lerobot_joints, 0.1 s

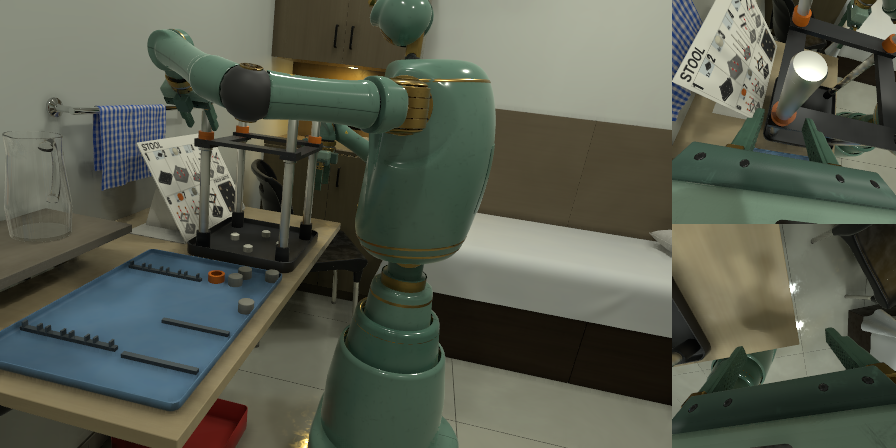R joints 7 45 1 131 160 163 137, 331 -347 899, 0 0 -100, 0 -100 0, 110. L joints 95 43 -75 84 -88 90 -78, 545 136 1108, -1 -67 -75, -100 2 0, 54. Torso joints 328. Base. Camera 24 1171 1231, 15 -94 -29, -98 -19 11
{"right_j1.pos": 6.8, "right_j2.pos": 45.1, "right_j3.pos": 1.1, "right_j4.pos": 131.2, "right_j5.pos": 159.8, "right_j6.pos": 163.3, "right_j7.pos": 137.5, "right_grip.pos": 100, "left_j1.pos": 94.6, "left_j2.pos": 43.2, "left_j3.pos": -75.4, "left_j4.pos": 84.0, "left_j5.pos": -87.8, "left_j6.pos": 89.8, "left_j7.pos": -77.8, "left_grip.pos": 49, "t1.pos": 328.4, "forward.pos": 0.0, "left.pos": 0.0, "turn_left.pos": 0.0}

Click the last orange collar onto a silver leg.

{"right_j1.pos": 6.9, "right_j2.pos": 45.1, "right_j3.pos": 1.1, "right_j4.pos": 131.2, "right_j5.pos": 159.8, "right_j6.pos": 163.3, "right_j7.pos": 137.5, "right_grip.pos": 100, "left_j1.pos": 96.2, "left_j2.pos": 46.7, "left_j3.pos": -75.2, "left_j4.pos": 84.4, "left_j5.pos": -87.0, "left_j6.pos": 93.4, "left_j7.pos": -80.9, "left_grip.pos": 45, "t1.pos": 328.4, "forward.pos": 0.0, "left.pos": -0.1, "turn_left.pos": 0.0}
